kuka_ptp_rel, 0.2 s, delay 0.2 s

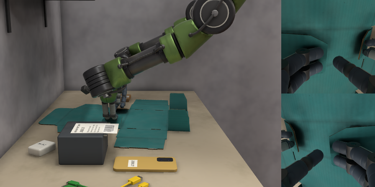R joints 5 28 37 75 -89 64, 580 -79 43, -1 59 -81, 0 -81 -59, 13, tips 0 -16 145, 12 15 146, -12 14 147. L joints 0 27 38 77 -84 65, 581 33 42, 0 -58 -81, -1 -81 58, 13, tips 0 16 145, 12 -15 146, -12 -15 146. Torso joints 738. Base. Camera 381 1118 363, 10 -97 -23, -100 -10 0

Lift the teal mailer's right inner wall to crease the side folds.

R: PTP_REL {A1 1.44, A2 -0.97, A3 5.28, A4 -3.02, A5 -2.05, A6 3.59}
R: GRIP(13.2)
L: PTP_REL {A1 1.64, A2 -1.27, A3 5.70, A4 -3.08, A5 -2.39, A6 4.04}
L: GRIP(13.8)
